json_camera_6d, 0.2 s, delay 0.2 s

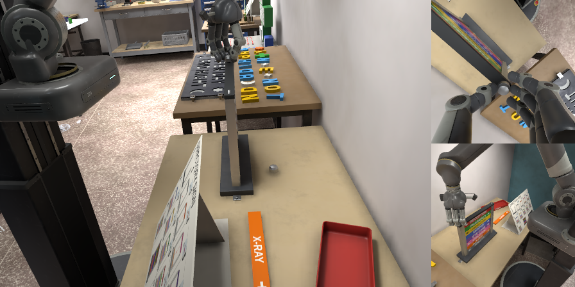R 44 -299 1118, 9 87 48, -64 -31 70, 25, tips 0 -24 176, 30 17 177, 0 24 178, -30 19 177. Base. Camera 623, -9 -87 -48
{"arm": {"position": [0.044, -0.299, 1.118], "rotation": [-0.766, 0.369, -0.526, -0.636, -0.315, 0.705], "gripper": 0.025, "thumb": [0.000, -0.024, 0.176], "index": [0.030, 0.017, 0.177], "middle": [0.000, 0.024, 0.178], "ring": [-0.030, 0.019, 0.177]}, "base": [0.000, 0.000, 0.000]}

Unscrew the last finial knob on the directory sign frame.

{"arm": {"position": [0.044, -0.299, 1.121], "rotation": [-0.253, 0.491, -0.834, -0.963, -0.042, 0.268], "gripper": 0.024, "thumb": [0.000, -0.023, 0.175], "index": [0.030, 0.017, 0.178], "middle": [0.000, 0.025, 0.178], "ring": [-0.030, 0.019, 0.177]}, "base": [0.000, 0.000, 0.000]}
